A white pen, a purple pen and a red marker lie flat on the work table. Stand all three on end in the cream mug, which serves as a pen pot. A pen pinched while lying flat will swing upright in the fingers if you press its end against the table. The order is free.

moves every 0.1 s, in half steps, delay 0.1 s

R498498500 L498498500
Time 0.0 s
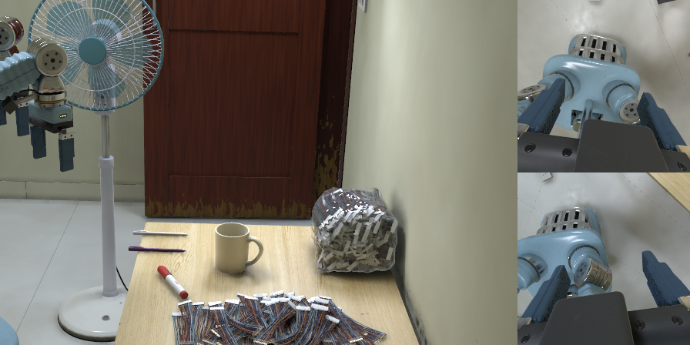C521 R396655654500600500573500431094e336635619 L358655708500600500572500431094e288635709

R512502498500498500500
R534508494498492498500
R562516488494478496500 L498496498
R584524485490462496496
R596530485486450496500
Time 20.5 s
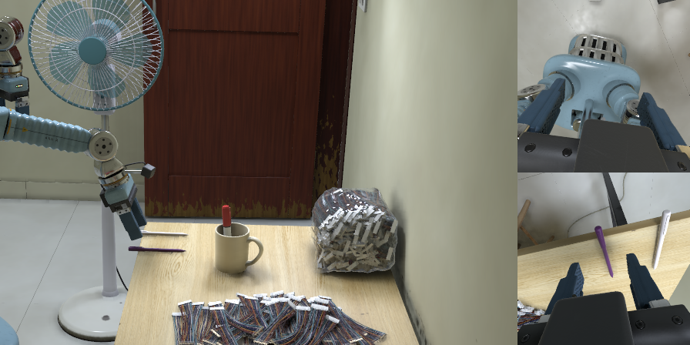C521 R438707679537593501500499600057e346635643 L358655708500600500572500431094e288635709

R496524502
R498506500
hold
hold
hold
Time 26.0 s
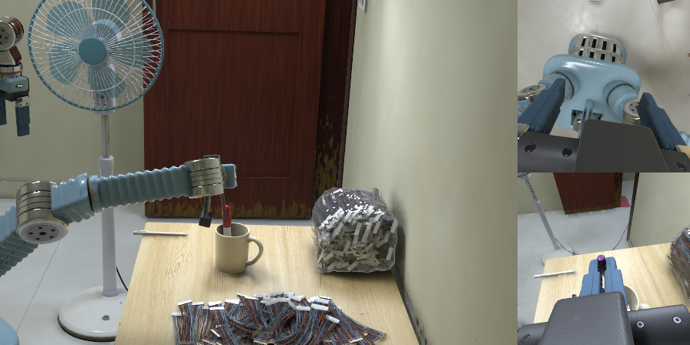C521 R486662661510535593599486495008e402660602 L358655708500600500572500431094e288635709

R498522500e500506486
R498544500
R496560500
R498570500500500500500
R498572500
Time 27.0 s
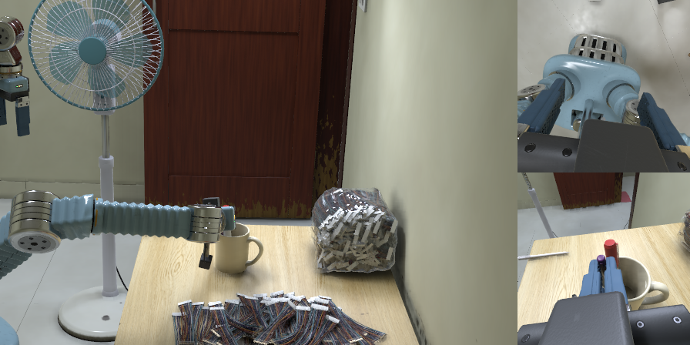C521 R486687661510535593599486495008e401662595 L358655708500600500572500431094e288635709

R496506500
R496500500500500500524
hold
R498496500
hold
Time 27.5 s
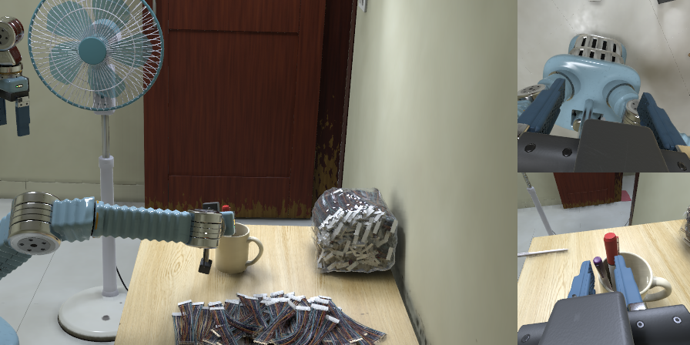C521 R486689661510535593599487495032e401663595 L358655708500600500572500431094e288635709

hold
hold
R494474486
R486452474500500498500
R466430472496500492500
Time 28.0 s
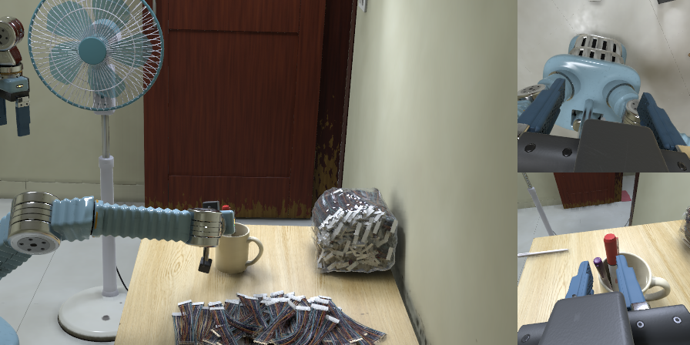C521 R486686660510535593599486495032e401663595 L358655708500600500572500431094e288635709

R448426486488498486500
R442440506476494470500
R446464522464490458505
R450486532458486450500
R448494540454484450511
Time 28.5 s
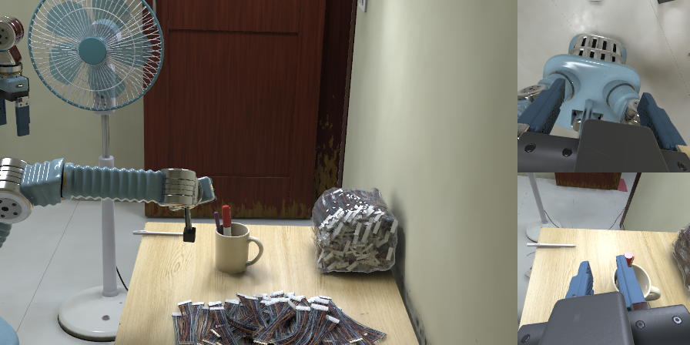C521 R474674660516548586593464503037e387649601 L358655708500600500572500431094e288635709

R448502544454482454500
R446506548454480456506
R446512552452476458500
R446516554452474462505e431476578
R446520556452474466500
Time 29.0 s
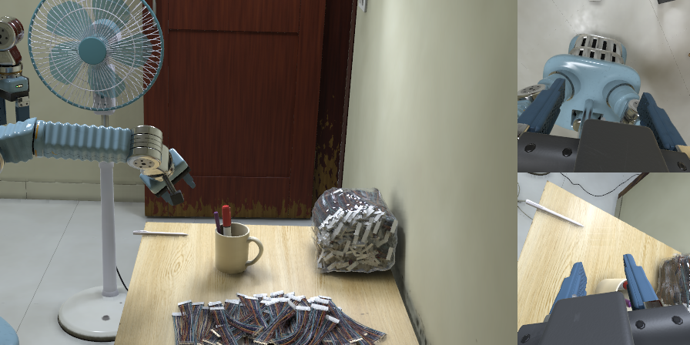C521 R462676671526571566570440537054e369637621 L358655708500600500572500431094e288635709

R446524556452472468500
R446528558450470470500e446494562
R448534556448468472500e450498564
R452538554448468476500e456502568
R454540552448466480503e462506568
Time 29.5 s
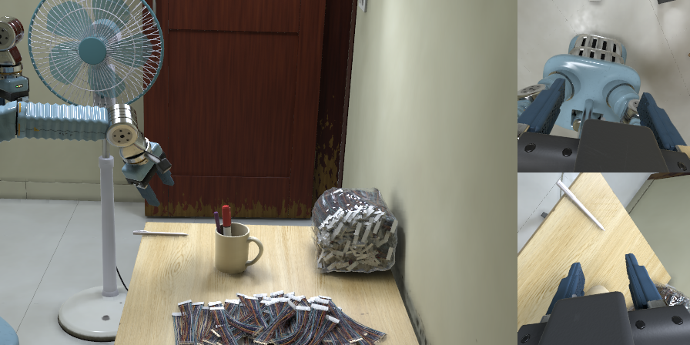C521 R450684685533586540541449576054e355634638 L358655708500600500572500431094e288635709

R458544548448466484500e468510568
R460548546448464486500e471514572
R464554540448464488500
R468558536450466492503
R474564532462474496500
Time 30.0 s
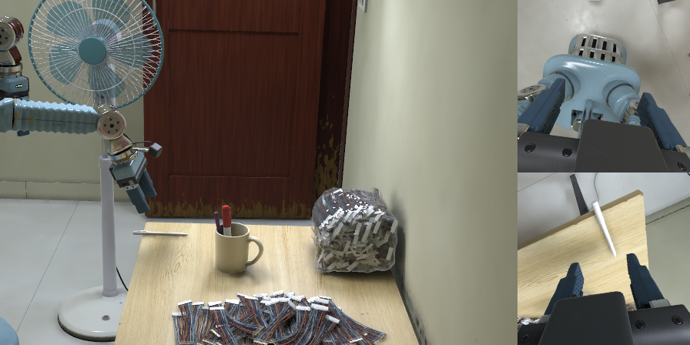C521 R440697697537592510509486599057e347637655 L358655708500600500572500431094e288635709

R480568526478484498500
R488560516
R494544508
R498522502500500500500
hold
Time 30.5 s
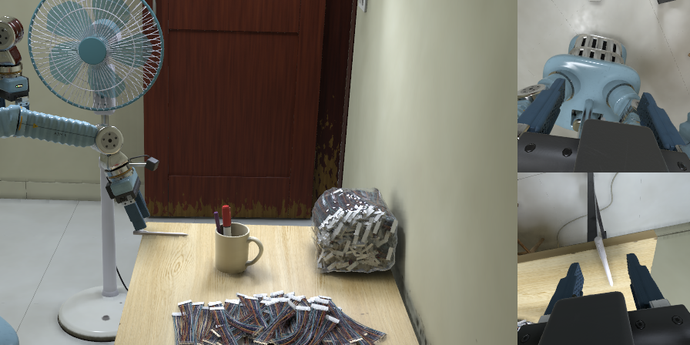C521 R437711702537593501499500600057e346640665 L358655708500600500572500431094e288635709

hold
hold
R498514498500498500477e498504506
R496530496e498504506
R496532494500498500500e500504506
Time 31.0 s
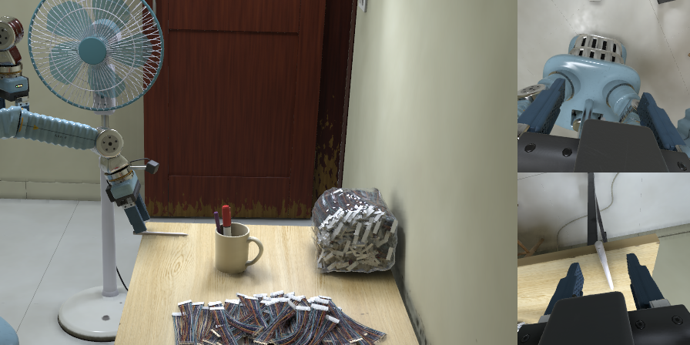C521 R437714701537593500498500600050e346641665 L358655708500600500572500431094e288635709

R496520496
R498508498
hold
hold
R498496500500500500466
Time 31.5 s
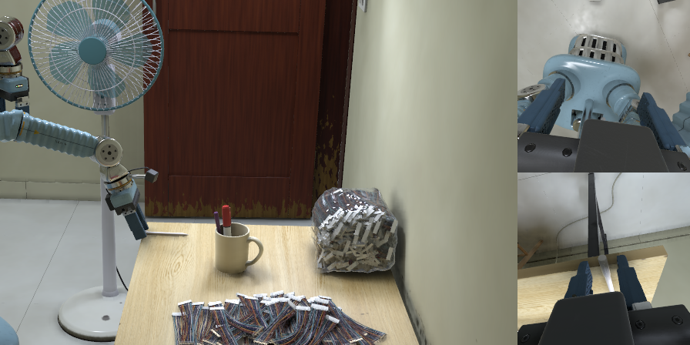C521 R437718701537593501498500600034e346641666 L358655708500600500572500431094e288635709

hold
hold
hold
R500498498
hold
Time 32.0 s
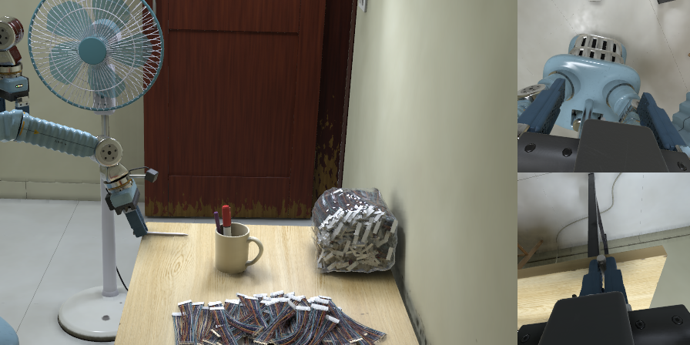C521 R437718701537593501498500600008e346641666 L358655708500600500572500431094e288635709

hold
hold
R500472498
R504442496502502500500
R512406490510510496500
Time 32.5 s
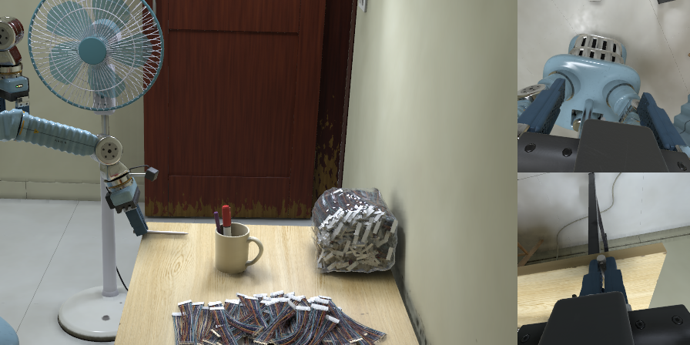C521 R437715701537593501498500600008e346641666 L358655708500600500572500431094e288635709

R522392484520524494500e494490476
R530388478532540492500e494492478
R538398476542550492500e496494484
R542406472548554494500e502494482
R546410468550556496500
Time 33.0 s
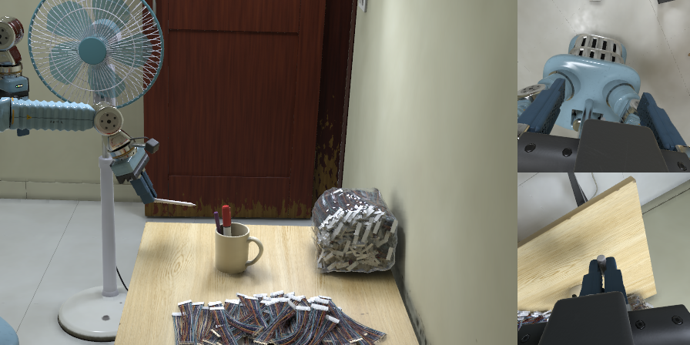C521 R444691696543589511525476594008e344639659 L358655708500600500572500431094e288635709

R550414464552556498500
R554420462554554500500
R558424460556552502500
R560430458556550504500e530494482
R560434456558550506500e534496482
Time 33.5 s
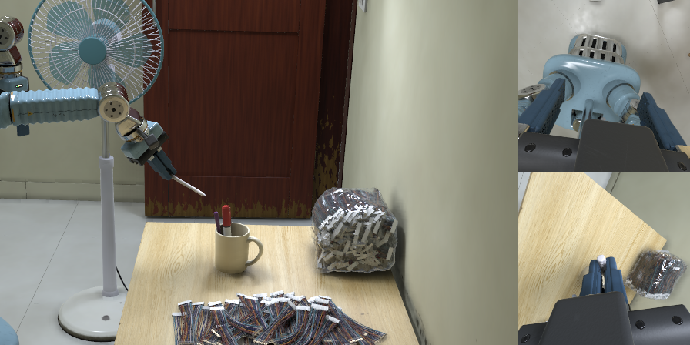C521 R457671687552581528561442554008e349637654 L358655708500600500572500431094e288635709

R560440456560548508500e538496476
R560448454560546512500
R564452452562546514500
R562460454564544516500
R560466456566542518500
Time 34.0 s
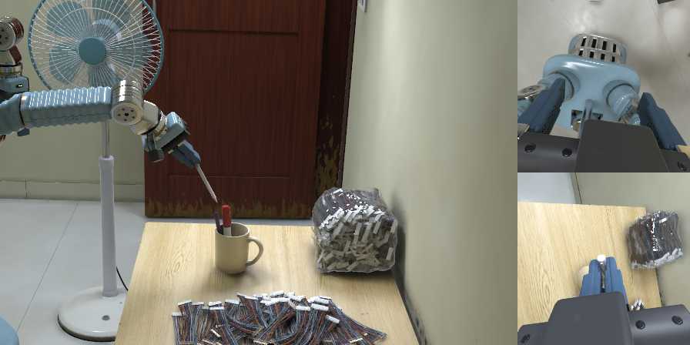C521 R472659676559568544577437493008e359636647 L358655708500600500572500431094e288635709

R558474456568540522500
R556480456570538525500e545504414
R554488458570536527500e545508386
R552498462570532529500e545516380
R550510462570528531500e549526392
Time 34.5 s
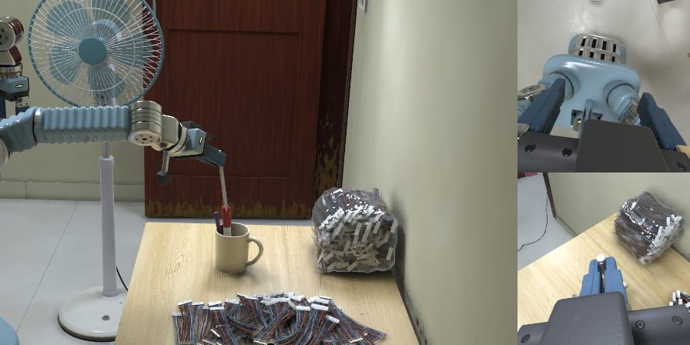C521 R487654665564551558575475439008e369637629 L358655708500600500572500431094e288635709

R550522462566524530500
R544532466546516522500
R534534474522508510500
R518524486506502502500
hold
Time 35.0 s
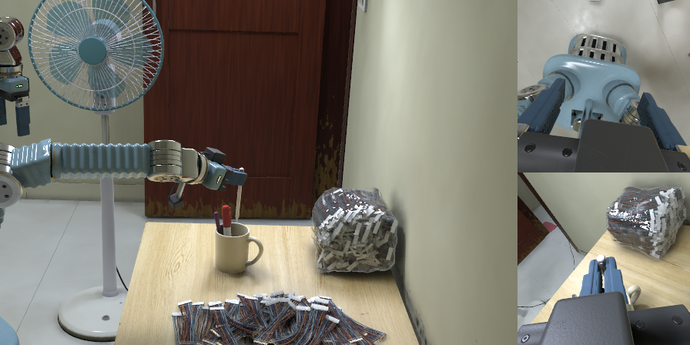C521 R498662658565538566566514427008e380644607 L358655708500600500572500431094e288635709

hold
hold
hold
hold
R494494498
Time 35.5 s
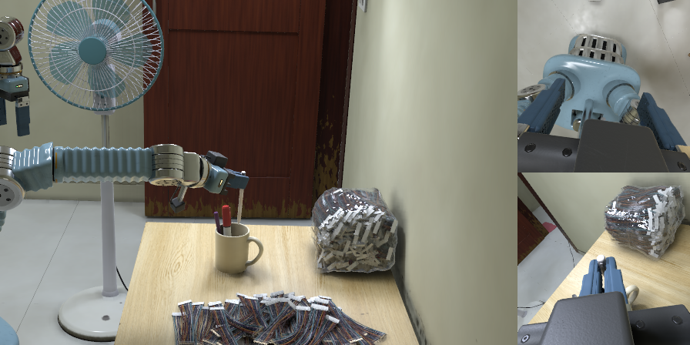C521 R499662657565538566566514427008e381645606 L358655708500600500572500431094e288635709

hold
hold
hold
R498514502
R498534502
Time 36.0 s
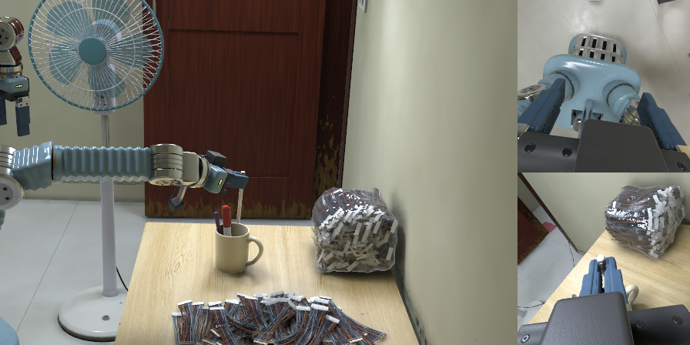C521 R498662657565538566566514427008e381645606 L358655708500600500572500431094e288635709

R498556502
R498564500
R498572498
R496572500
R496562500
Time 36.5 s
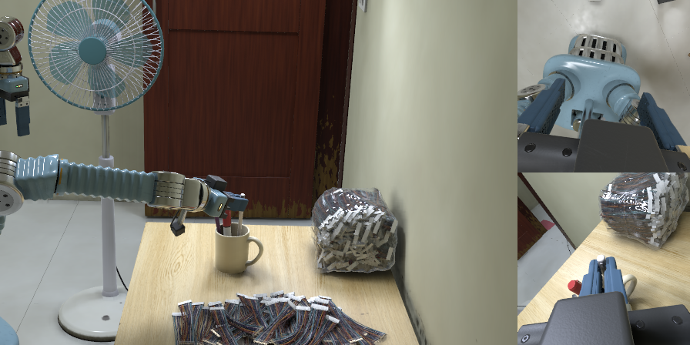C521 R499678657565538566567514427008e382646603 L358655708500600500572500431094e288635709

R496548500
R496532500
R496520500
R498510498
R498504500500500500524
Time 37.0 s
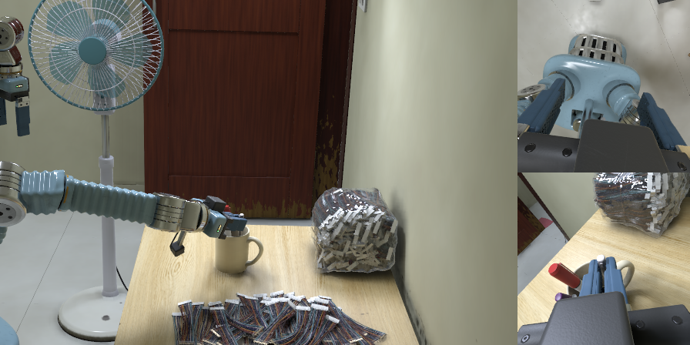C521 R499688657565538566566514427008e384650598 L358655708500600500572500431094e288635709

hold
hold
hold
hold
hold
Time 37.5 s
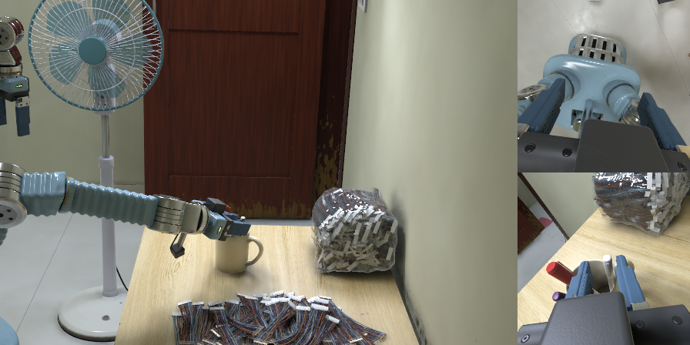C521 R499689657565538566566514427032e385650597 L358655708500600500572500431094e288635709

R488480490
R480468482
R478464480
R482472484e480486508
R484476486e484500482
